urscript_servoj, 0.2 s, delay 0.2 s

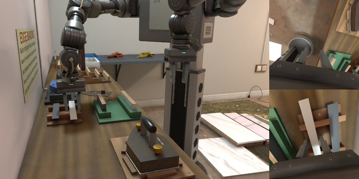R joints 88 8 -128 64 -54 14 -83, 611 -162 35, 0 1 -100, 81 -59 0, 38. L joints 107 29 -120 132 -64 -2 63, 397 209 171, 0 0 -100, 81 -58 0, 38. Torso joints 767. Camera 1179 590 367, -77 -58 -26, -60 80 1
servoj([1.5426, 0.1403, -2.2319, 1.1182, -0.9414, 0.2492, -1.4447]) # right
rq_move(166) # right
servoj([1.8729, 0.5030, -2.0961, 2.2989, -1.1166, -0.0415, 1.0918]) # left
rq_move(166) # left
set_torso([0.767])

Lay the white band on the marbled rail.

servoj([1.5439, 0.1425, -2.2325, 1.1177, -0.9415, 0.2511, -1.4474]) # right
rq_move(173) # right
